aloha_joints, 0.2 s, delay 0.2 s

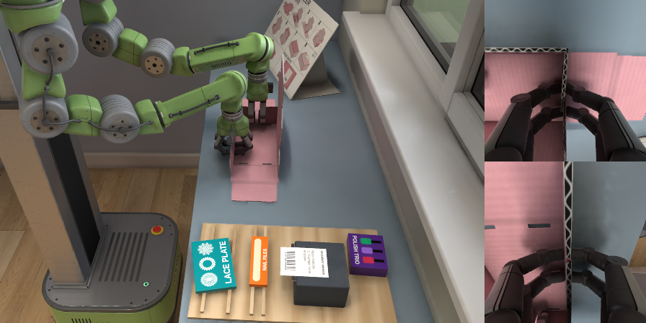R joints -24 -18 72 46 147 118 -13, 459 8 744, 2 15 -99, -100 4 -1, 0, tips 18 -6 129, 18 8 129, -18 9 129, -18 -6 129. L joints -5 -4 58 51 49 -132 -39, 531 155 763, 1 0 -100, 6 100 0, 0, tips 18 4 144, 18 -10 143, -18 -7 137, -18 6 136. Torso joints 616. Base. Camera 501 -1107 1623, -1 77 -64, 100 1 0
[-0.092, -0.061, 1.016, 0.884, 0.849, -2.308, -0.687, 0.00, 0.018, 0.004, 0.144, 0.018, -0.010, 0.143, -0.018, -0.007, 0.137, -0.018, 0.006, 0.136, -0.423, -0.307, 1.249, 0.810, 2.573, 2.065, -0.219, 0.00, 0.018, -0.006, 0.129, 0.018, 0.008, 0.129, -0.018, 0.009, 0.129, -0.018, -0.006, 0.129, 0.616, 0.000, 0.000, 0.000]

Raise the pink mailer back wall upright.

[-0.091, -0.035, 0.958, 0.874, 0.815, -2.254, -0.725, 0.00, 0.018, -0.009, 0.138, 0.018, -0.003, 0.140, -0.018, 0.007, 0.130, -0.018, -0.007, 0.129, -0.424, -0.296, 1.229, 0.795, 2.576, 2.058, -0.214, 0.00, 0.018, 0.010, 0.116, 0.018, -0.020, 0.108, -0.018, -0.016, 0.110, -0.018, 0.021, 0.108, 0.615, 0.000, 0.000, 0.000]
